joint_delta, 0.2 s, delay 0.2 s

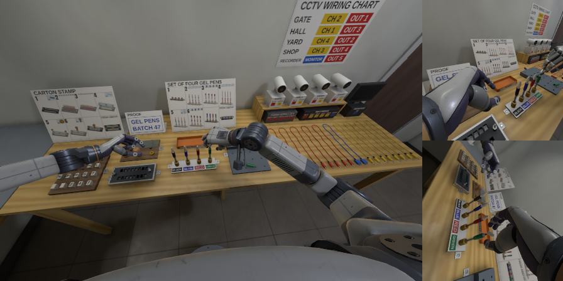R joints 32 38 -42 120 47 -57 -16, 516 -62 172, 39 11 -91, 37 89 27, 32, tips 15 21 125, 23 68 126, 7 69 125, -10 40 66, -21 39 60. L joints 94 71 -128 100 22 23 99, 533 249 175, 3 -73 -68, -92 24 -30, 10, tips 15 -29 124, 15 -64 125, 7 -44 74, -10 -40 66, -21 -39 60. Torso joints 726. Base. Head -7 49. Camera 128 -9 655, 66 -8 -75, -12 -99 0

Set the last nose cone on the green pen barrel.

R521512535394764529406490t500506500i500496500m500497500r500500500l500500500 L500500500500500500500501t500500500i500500500m500500499l500500500 B500500500
